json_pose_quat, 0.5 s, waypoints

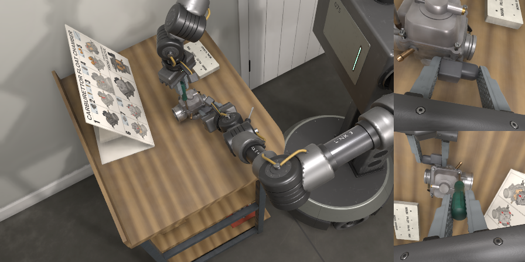R 595 -87 995, 0 0 -100, 81 58 0, 18. L 523 -86 834, 20 -79 -58, -97 -24 0, 50. Base. Camera 623 654 1989, -3 -50 -86, -96 26 -12
{"right": {"position": [0.595, -0.087, 0.995], "rotation": [0.000, 0.457, 0.890, 0.001], "gripper": 0.018}, "left": {"position": [0.523, -0.086, 0.834], "rotation": [0.284, 0.699, -0.548, 0.362], "gripper": 0.050}, "base": [0.000, 0.000, 0.000]}

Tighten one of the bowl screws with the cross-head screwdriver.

{"right": {"position": [0.595, -0.087, 0.989], "rotation": [0.000, 0.458, 0.889, 0.001], "gripper": 0.001}, "left": {"rotation": [0.283, 0.699, -0.548, 0.363], "gripper": 0.041}}
